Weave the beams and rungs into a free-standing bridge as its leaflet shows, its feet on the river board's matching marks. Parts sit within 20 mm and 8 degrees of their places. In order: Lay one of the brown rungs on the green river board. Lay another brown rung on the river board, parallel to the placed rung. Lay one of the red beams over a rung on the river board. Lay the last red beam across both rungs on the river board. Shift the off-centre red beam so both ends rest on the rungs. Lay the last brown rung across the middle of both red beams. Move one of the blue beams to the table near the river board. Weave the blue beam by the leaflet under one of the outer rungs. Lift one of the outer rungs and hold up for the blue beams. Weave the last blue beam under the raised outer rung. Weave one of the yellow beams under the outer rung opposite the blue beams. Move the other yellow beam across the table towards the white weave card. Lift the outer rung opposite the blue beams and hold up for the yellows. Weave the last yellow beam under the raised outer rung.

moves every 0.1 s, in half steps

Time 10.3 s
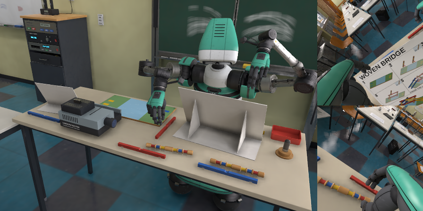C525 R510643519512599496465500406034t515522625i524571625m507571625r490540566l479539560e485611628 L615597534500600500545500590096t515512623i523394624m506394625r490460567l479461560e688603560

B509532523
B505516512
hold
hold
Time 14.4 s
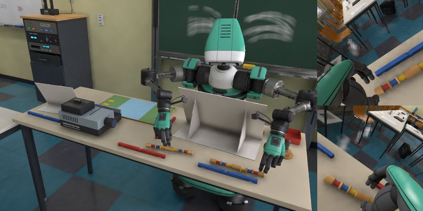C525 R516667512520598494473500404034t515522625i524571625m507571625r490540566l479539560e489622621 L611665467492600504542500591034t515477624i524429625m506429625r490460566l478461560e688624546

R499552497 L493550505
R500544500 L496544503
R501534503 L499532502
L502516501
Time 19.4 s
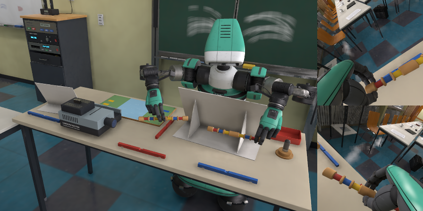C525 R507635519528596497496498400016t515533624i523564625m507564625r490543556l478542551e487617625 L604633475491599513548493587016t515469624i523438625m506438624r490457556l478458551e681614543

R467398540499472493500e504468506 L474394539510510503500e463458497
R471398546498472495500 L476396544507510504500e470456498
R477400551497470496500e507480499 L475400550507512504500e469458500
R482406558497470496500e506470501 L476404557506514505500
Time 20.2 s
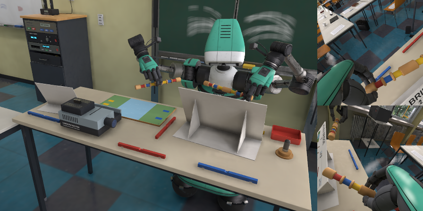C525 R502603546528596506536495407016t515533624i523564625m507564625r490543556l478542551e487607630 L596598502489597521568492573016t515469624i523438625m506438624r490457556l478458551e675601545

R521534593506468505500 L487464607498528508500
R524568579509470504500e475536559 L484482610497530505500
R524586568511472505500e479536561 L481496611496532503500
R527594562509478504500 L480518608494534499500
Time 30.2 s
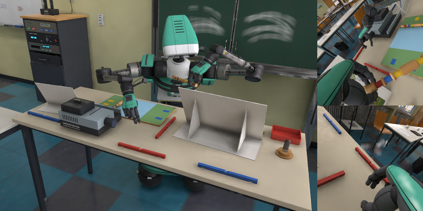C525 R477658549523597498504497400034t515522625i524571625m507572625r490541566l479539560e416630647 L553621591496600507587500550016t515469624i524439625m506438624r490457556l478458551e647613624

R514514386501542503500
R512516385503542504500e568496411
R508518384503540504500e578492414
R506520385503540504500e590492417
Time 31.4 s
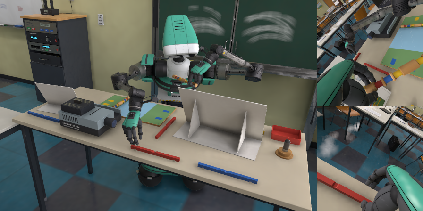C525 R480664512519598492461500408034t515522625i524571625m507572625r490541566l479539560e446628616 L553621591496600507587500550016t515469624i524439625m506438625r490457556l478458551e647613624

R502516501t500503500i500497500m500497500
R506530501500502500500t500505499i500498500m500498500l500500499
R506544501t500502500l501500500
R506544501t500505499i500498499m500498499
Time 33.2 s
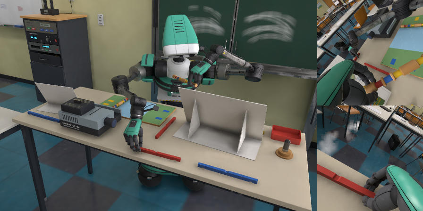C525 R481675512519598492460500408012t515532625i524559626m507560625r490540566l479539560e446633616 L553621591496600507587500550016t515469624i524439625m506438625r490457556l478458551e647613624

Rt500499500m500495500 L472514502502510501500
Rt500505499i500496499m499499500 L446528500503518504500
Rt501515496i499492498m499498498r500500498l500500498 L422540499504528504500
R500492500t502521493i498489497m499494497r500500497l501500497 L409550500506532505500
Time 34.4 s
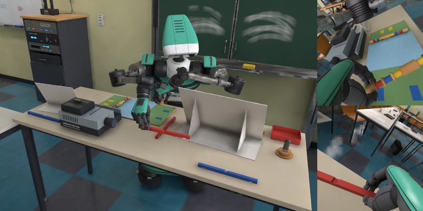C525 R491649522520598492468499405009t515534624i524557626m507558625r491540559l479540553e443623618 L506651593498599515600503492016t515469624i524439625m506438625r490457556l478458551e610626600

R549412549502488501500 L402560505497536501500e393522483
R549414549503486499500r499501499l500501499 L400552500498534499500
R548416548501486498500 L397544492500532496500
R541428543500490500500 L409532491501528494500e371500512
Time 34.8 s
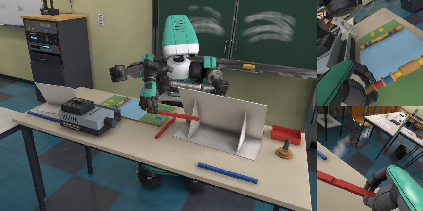C525 R501632531520598495476500403009t515534624i524557626m507558625r490542557l478541552e444616618 L486662593503599515595502469016t515469624i524439625m506438625r490457556l478458551e586630598

R531444531500492500500r500501499l500501499 L428522491501522494500e395484518
R522466520 L456510494500512496500e435478515
R511484510
hold
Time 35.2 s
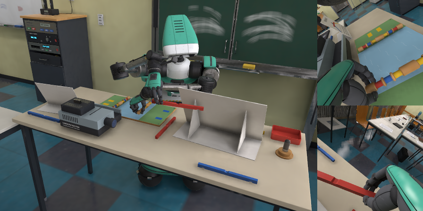C525 R506624536520598496479500402009t515534624i524556626m507558625r490542556l478542551e446613618 L476665592508598515591499459016t515469624i524439625m506438625r490457556l478458551e571627601

L501498498499500502500
hold
hold
L498514499499502502500e500498500
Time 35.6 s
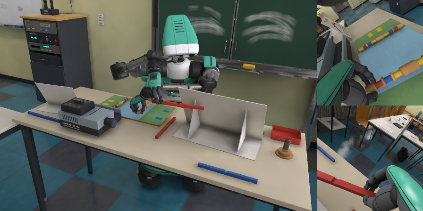C525 R506624536520598496479500402009t515534624i524557626m507558625r490542556l478542551e446613618 L476665592507599515591500459016t515469624i524439625m506438625r490457556l478458551e571627600

R500500500 L498528499e500498500
L498534499499502502500e500502500
Rt504520493i497488495r500501500 L498528499
L500516500
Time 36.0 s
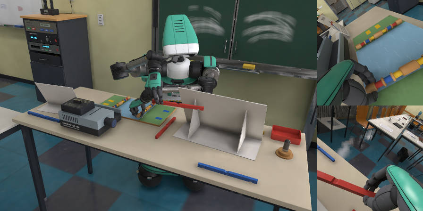C525 R506624536520598496479500402009t515534624i524557626m507558625r490543556l478542551e446613618 L475671591506599514591500458016t515469624i524439625m506438625r490457556l478458551e571628601

hold
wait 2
Lt501491497i499506498m500504498
L500500500t501500500i500501500m500501500
Lt500501500i500499500m500499500
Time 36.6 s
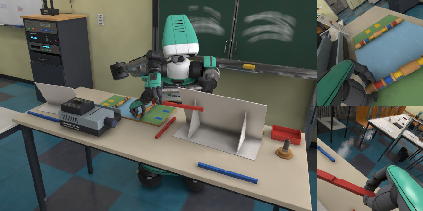C525 R506624536520598496479500402009t515534624i523557626m507558625r490543556l478542551e446613618 L475671591506599514591500458018t515471624i524438625m506438624r490457556l478458551e571628601

Lt500501500i500498500m500498500
Lt500501500i500497500m500497500
Lt500502500i500497500m500496500
Lt500505500i500493500m500491501r500501504l500502503
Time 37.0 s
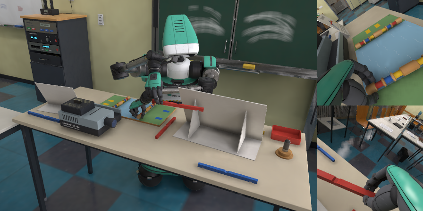C525 R506624536520598496479500402009t515534624i523557626m507558625r490543556l478542551e446613618 L475671591506599514591500458023t515473624i524435625m506436624r490457556l478458551e571628601

Lm500491501l500501503
Lm500492501r500502507l501502505
Li500498500m500494501l501500503
L499488502r500499503l500500503
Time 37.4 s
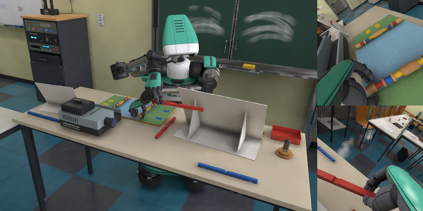C525 R506624536520598496479500402009t515534624i523557626m507558625r490543556l478542551e446613618 L475671591506599514591500458034t515477624i524429625m506427625r490459563l478460556e571628601

L500466500r500500502l500500502
Rt504520493i498487495m499493497 L519448503500494500500m500501500r500500502
L552444508500480500500m500503500r500501502l501500501
L586452511500468500500m500504500l501500501e622468480
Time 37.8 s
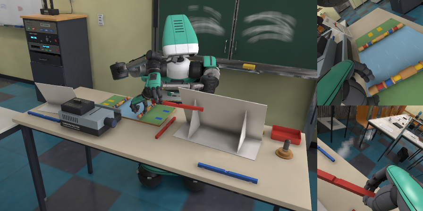C525 R505624536520598496479500402009t515534624i523557626m507558625r490543556l478542551e446613618 L479663592506599514593500463035t515478624i524429625m506426625r490459565l478460558e577624599

L603460513499462502500e641468489
L610464512499460502500l500501501e643470504
L609464509502460501500e638470519
L609460505502460501500
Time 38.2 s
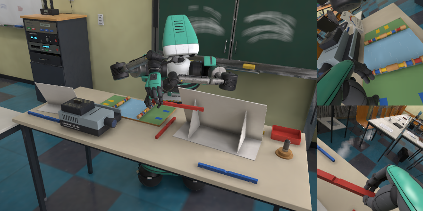C525 R506624536520598496479500402009t515534624i523557626m506558625r490543556l478542551e446613618 L500656594500599514599501489034t515478624i524429625m506429625r490460566l478461559e605618599

L609456500502460501500
L608452493499460502500
L606448488499460502500e605476559
L605444482497460501500e593474564
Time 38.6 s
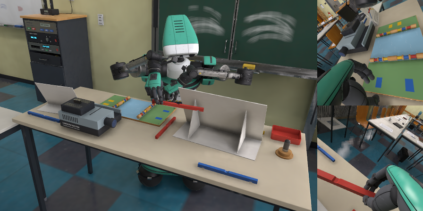C525 R506624536520598496479500402009t515534624i523557626m506558625r490543556l478542551e446613618 L521647593494599513598503517034t515478624i524429625m506429625r490460566l478461559e629614609

L603440477497460501500
L597442474498460499500
L591446474500460500500
L583454476498460499500
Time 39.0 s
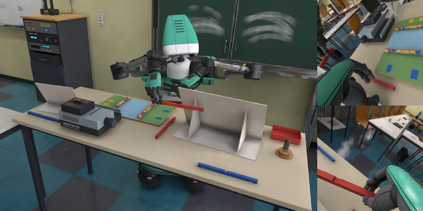C525 R506624536520598496479500402009t515534624i523557626m506558625r490543556l478542551e446613618 L541635588490599509590505544034t515478624i524429625m506429625r490460566l478461559e644611622

L576462477498458499500
Ri498486494 L570468481496460498500e532492547
L564472483496460498500
L559478485496460498500
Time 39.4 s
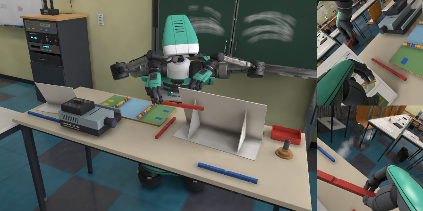C525 R506624536520598496479500402009t515533624i524556625m506558625r490543556l478542551e446613618 L555629584488599504574506567034t515478624i524429625m506429625r490460566l478461559e652610632

L555482487499458497500
L551486487499458497500
L548488488499460497500
L547490490497460496500
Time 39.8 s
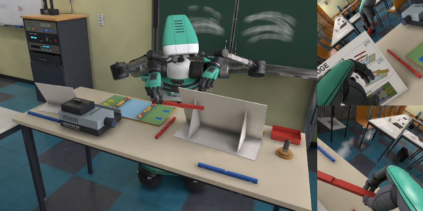C525 R506624536520598496479500402009t515533624i525556625m506558625r490543556l478542551e446613618 L565626581489599499552506585034t515478624i524429625m506429625r490460566l478461559e655611637

L545492491497460496500
L542494492499460497500
Rm499494498 L542496492499460497500
L542500492499458497500
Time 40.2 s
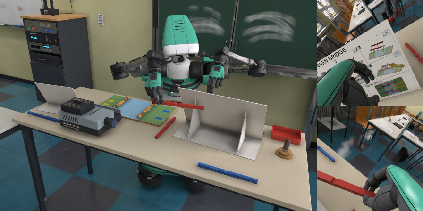C525 R506624536520598496479500402009t515533624i525556625m506558625r490543556l478542551e446613618 L575625579491600496526507596034t515478624i524429625m506429625r490460566l478461559e657611640

L544502493500458496500e501492507
L544506493502460496500
L546506494501460498500
L546512492501460498500
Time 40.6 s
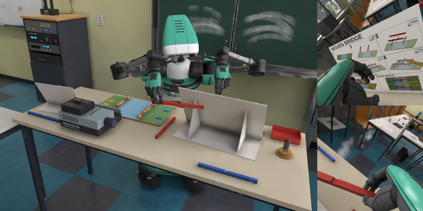C525 R506624536520598496479500402009t515533624i525556625m506558625r490543556l478542551e446613618 L583626577494600494498506600034t515478624i524429625m506429625r490460566l478461559e657611641

L548514493503458499500
L550520493503460499500
L555522493502460501500
L559530493502460501500
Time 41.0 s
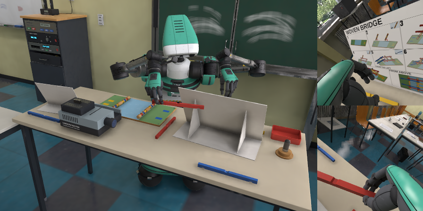C525 R506624536520598496479500402009t515533624i525556625m506558625r490543556l478542551e446613618 L594629575496600493470505595034t515478624i524429625m506429625r490460566l478461559e658613643

Rt505520493i496486494 L563536495503458504500
L564544496503460504500
L569552496502460505500
L563552498502464505500
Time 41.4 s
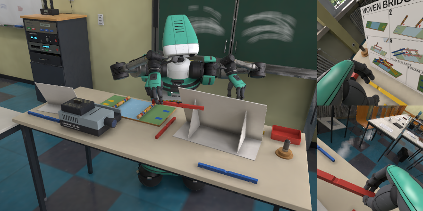C525 R506624536520598496479500402009t515533624i524556625m506558625r490543556l478542551e446613618 L607638574494600494444502583034t515478624i524429625m506429625r490460566l478461559e661617648

L551542501500472504500
L533526501499484502500
L515512501
L503502499500498500500
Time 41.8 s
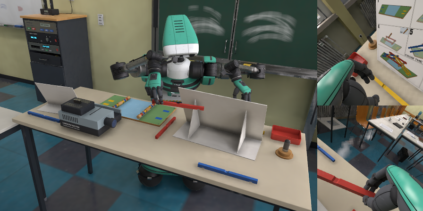C525 R506624536520598496479500402009t515533624i523556625m506558625r490543556l478542551e446613618 L614644574492599493433501575034t515478624i524429625m506429625r490460566l478461559e662621652

hold
hold
L499500502
hold
B499498499
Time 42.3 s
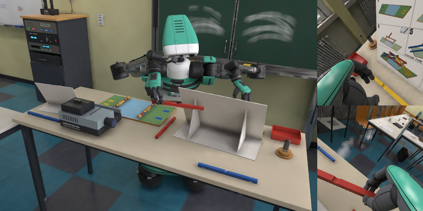C525 R506624536520598496479500402009t515533624i523556625m506558625r490543556l478542551e446613618 L614644574493599493433500574034t515478624i524429625m506429625r490460566l478461559e662621652

B496493495
B492486489
B488478482
B484470476
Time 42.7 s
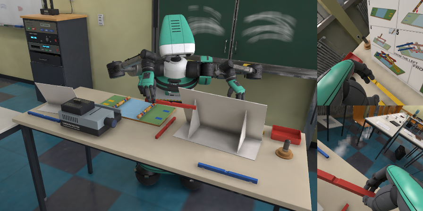C525 R494624541520598495476500403009t515533624i523556625m506558625r490543556l478542551e439613623 L604644575492599493436500577034t515478624i524429625m506429625r490460566l478461559e656621651

Rt504519494i497485494 B480463471
B477457467
B474452462
B472449459
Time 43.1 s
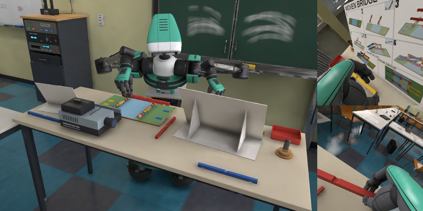C525 R462625557519598493467500406009t515533625i523556626m506557625r490543556l478542551e417613643 L575644581491599494444500583034t515478624i524429625m506429625r490460566l478461559e636621652

B469446456
B468444455
B468443455
B469444455
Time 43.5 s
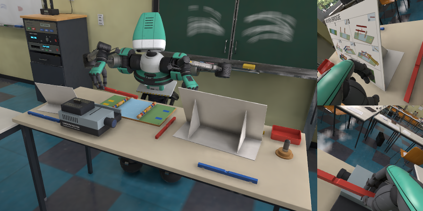C525 R424624583518598491455500411009t515533625i523556626m506557625r490543556l478542551e390613673 L538644592491599495454501589034t515478624i524429625m506429625r490460566l478461559e608621655

B469445456
B471448458
B473452462
B476457466
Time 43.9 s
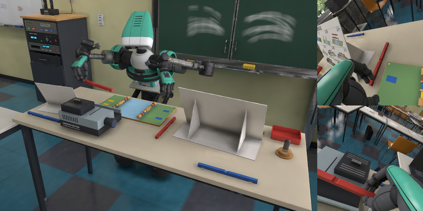C525 R392624611517598489445500416009t515533625i523556626m506557625r490543556l478542551e368613705 L507644607491599496465501594034t515478624i524429625m506429625r490460566l478461559e583621661

B480463471
B484470476
B488477482
B492485488
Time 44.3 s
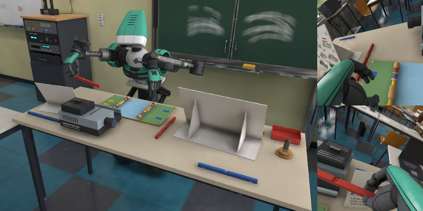C525 R376624627517598487440500420009t515533625i523556626m506557625r490543556l478542551e357613725 L490644616490599496470501596034t515478624i524429625m506429625r490460566l478461559e568621666

B497493494
hold
hold
hold
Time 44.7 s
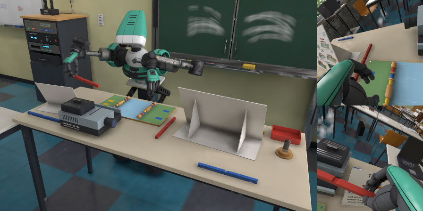C525 R375625628516598488440500420009t515533625i523556626m506557625r490543556l478542551e356613728 L489644616490599497471500596034t515478624i524429625m506429625r490460566l478461559e566621666

hold
R517506506 L508504488500492500500t500499500i500502500m500503500
R541516507500498500500 L520512469499484502500t500498500i500501500m500502500
R572530509 L533520447498474504500t501491499i500504500m500504499r500500499l501500499
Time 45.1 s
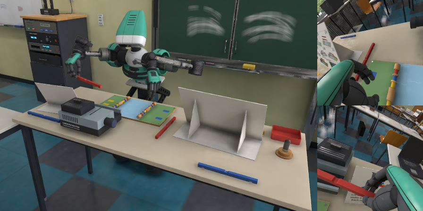C525 R380627629516598488440500420009t515533625i523556626m506557625r490543556l478542551e356614728 L491646613490599496465500593031t515476624i524430625m506431625r490460566l478461559e566621666

R591534514501496498500 L542522434498466504500t500499500i500501500m500501500r500500501l501500500
R603538517501494498500t503520493m500496498 L547526427498460504500t500493499i499504500m500504499r500500499l500500499
R605540518 L548528426496460504500t499502500i500500501m500499500r500500501l500500501
R603542517500496500500e519506476 L548528426496460504500i500499500
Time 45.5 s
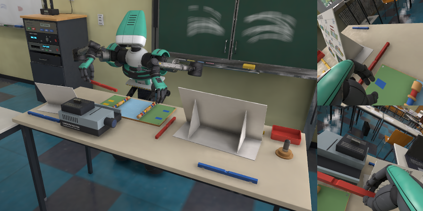C525 R400635633517598488442500418009t514533625i523556626m506558625r490543556l478542551e358617724 L500651598488599491441500581024t515472624i523432626m506433625r490460566l479461559e565622665

R606542516501496498500e522504473 L548528426496460503500t500504501
R604540516501494498500 L546526425496460503500
R603542517 L546528425495460502500
R603542517501496498500 L545526426494460504500
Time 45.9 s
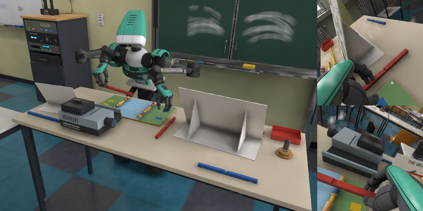C525 R421643636518598489445501417009t514533624i523556626m506558625r490543556l478542551e363618718 L510657582489598486421500562029t515475624i523431625m506432625r490460567l479461560e561621661

R605542518501496498500 L543526430495462502500
R605540518501494498500e546506460 L535520443495468502500
R606540516 L525514459496478500500i500501500e478492482
R603540517500494500500 L512506479496488500500
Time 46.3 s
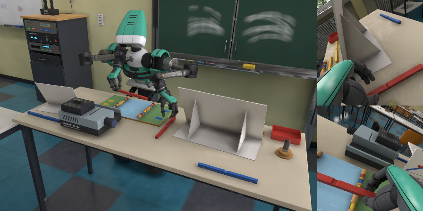C525 R442651639519598490447501415009t514533624i523556626m506558625r490543556l478542551e372620710 L516661571491598482411500545029t515475624i523432625m506432625r490460567l479461560e555621656

R605540518 L505500494
R602540519501496498500
R598538517501496498500e565498467 L500498500500500500500
R579530512501496498500e554478477
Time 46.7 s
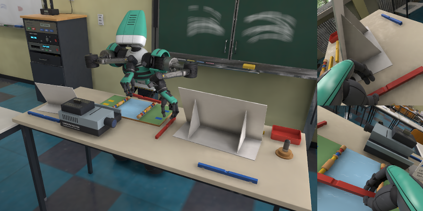C525 R462660643520598491450502413009t514533624i523556626m506558625r490543556l478542551e385622703 L516661571491598481410500544028t515475625i523432625m506432625r490460567l479461560e555621656

R554520509t505519493m500495498e538468487
R526510506e521480495
R510504503
hold
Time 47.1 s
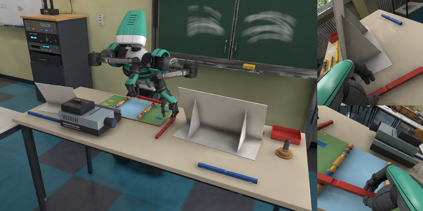C525 R468662644520598491450502413009t514533624i523556626m506558625r490543556l478542551e390617701 L516660571491598481410500544028t515475625i523432625m506432625r490460567l479461560e555621656

R500498500500498500500
hold
hold
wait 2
R497498501 L499498502
